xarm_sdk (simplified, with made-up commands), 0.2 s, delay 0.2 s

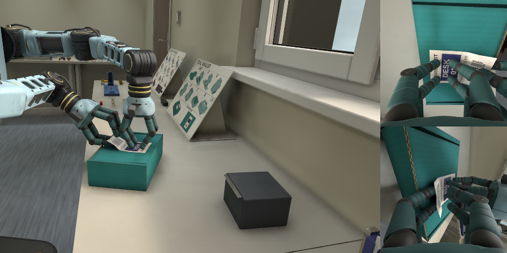R 499 9 100, 82 0 -57, 57 0 82, 19, tips 18 -20 129, 19 15 130, -19 15 130, -19 -19 130. L 570 7 88, -1 0 -100, -100 -1 1, 14, tips 19 16 132, 19 -14 131, -19 -14 131, -19 16 131. Base. Camera 760 -758 397, -6 95 -31, 99 8 6
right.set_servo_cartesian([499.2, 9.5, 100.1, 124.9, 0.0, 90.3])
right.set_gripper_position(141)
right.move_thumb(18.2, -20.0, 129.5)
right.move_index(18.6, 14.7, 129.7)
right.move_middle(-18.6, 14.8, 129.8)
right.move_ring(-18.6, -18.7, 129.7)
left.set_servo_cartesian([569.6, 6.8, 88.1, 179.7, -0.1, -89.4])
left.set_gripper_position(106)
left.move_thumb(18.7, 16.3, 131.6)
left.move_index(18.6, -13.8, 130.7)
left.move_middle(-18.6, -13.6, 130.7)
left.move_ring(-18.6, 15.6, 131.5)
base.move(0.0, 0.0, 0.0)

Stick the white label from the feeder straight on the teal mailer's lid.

right.set_servo_cartesian([498.5, 9.8, 99.9, 125.0, 0.1, 90.4])
right.set_gripper_position(0)
right.move_thumb(18.1, -11.3, 128.6)
right.move_index(18.6, 4.4, 126.7)
right.move_middle(-18.6, 5.3, 126.8)
right.move_ring(-18.6, -6.8, 127.0)
left.set_servo_cartesian([570.2, 7.2, 83.4, 179.9, -0.2, -89.4])
left.set_gripper_position(117)
left.move_thumb(18.7, 15.3, 131.6)
left.move_index(18.6, -15.8, 131.7)
left.move_middle(-18.6, -16.6, 132.0)
left.move_ring(-18.6, 17.6, 132.5)
base.move(-0.3, 0.0, 0.0)
